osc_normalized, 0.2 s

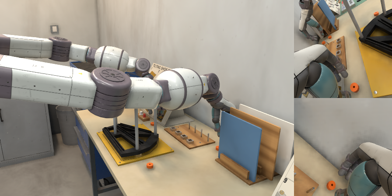R 1063 -182 71, 1 -14 -99, 100 9 0, 33, tips 21 31 153, 34 85 155, 9 84 154. L 891 167 70, 0 0 -100, -27 96 0, 33, tips 21 -31 153, 34 -85 155, 9 -85 154. Base. Camera 330 -981 547, 40 87 -30, 91 -42 -1

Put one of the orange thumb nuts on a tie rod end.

[0.004, 0.013, -0.075, 0.000, 0.000, 0.000, 0.44, 0.000, 0.000, 0.000, 0.000, 0.000, 0.000, 0.000, 0.000, 0.000, -0.026, -0.015, -0.062, 0.000, 0.000, 0.000, 0.44, 0.000, 0.000, 0.000, 0.000, 0.000, 0.000, 0.000, 0.000, 0.000, 0.000, 0.000, 0.000]
